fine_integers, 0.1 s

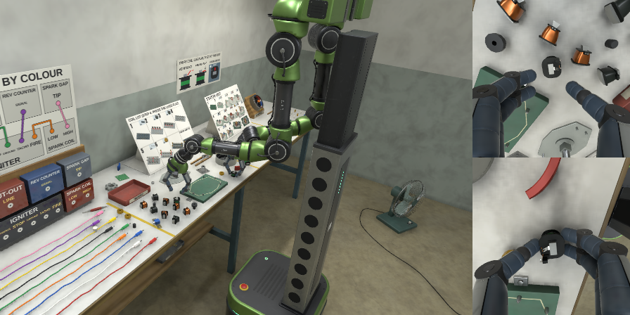R 358 -10 20, 0 0 -100, -98 -20 0, 24, tips 0 -21 145, 12 20 146, -12 20 146. L 434 356 68, 0 0 -100, 88 47 0, 37, tips 0 27 145, 12 -27 147, -12 -27 147. Base. Camera -418 1414 914, 43 -79 -45, -85 -51 9
35803,-974,2000,24338,-19858,-23,2427,0,-2107,14492,1152,2021,14638,-1152,2039,14639,43364,35603,6825,-16137,-26933,19,3725,0,2737,14515,1152,-2690,14662,-1152,-2706,14652,0,0,0

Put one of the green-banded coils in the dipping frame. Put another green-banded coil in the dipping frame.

35798,-951,2001,24338,-19859,-22,1976,0,-1917,14548,1152,1806,14653,-1151,1821,14654,42981,36266,4094,-16207,-26933,-49,3740,0,2748,14488,1151,-2757,14649,-1151,-2675,14645,-4,1,0
